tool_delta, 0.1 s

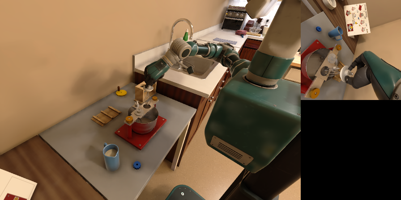R 18 360 628, -35 88 31, -66 0 -75, 10, tips 15 28 124, 15 62 126, 7 45 63, -10 43 56, -22 42 51. Base. Camera 627, 4 58 81, 100 -7 0

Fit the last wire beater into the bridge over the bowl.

R504502506500500500490t501510497i501490497m500500501r500500500l501499500 B500500500
